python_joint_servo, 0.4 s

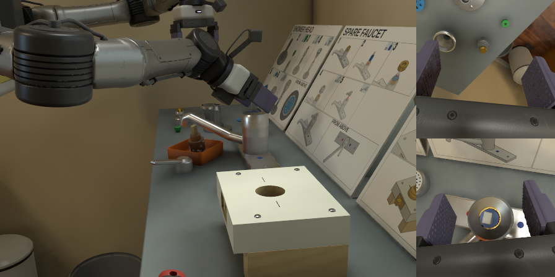R joints 77 47 -84 104 -138 51 52, 646 -190 125, 75 24 -62, 32 -95 1, 77. L joints 95 26 -81 94 -85 97 6, 537 73 227, 3 -6 -100, -89 -45 0, 94. Torso joints 375. Camera 465 -1090 294, 8 96 -26, 99 -9 -4
right.servo_j([1.348, 0.820, -1.470, 1.814, -2.416, 0.890, 0.915])
right.gripper.move(0.077)
left.servo_j([1.650, 0.454, -1.410, 1.646, -1.490, 1.691, 0.100])
left.gripper.move(0.094)
torso.move(0.375)

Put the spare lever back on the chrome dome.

right.servo_j([1.388, 0.945, -1.491, 1.947, -2.304, 0.844, 0.812])
right.gripper.move(0.050)
left.servo_j([1.650, 0.454, -1.409, 1.647, -1.489, 1.691, 0.101])
torso.move(0.374)
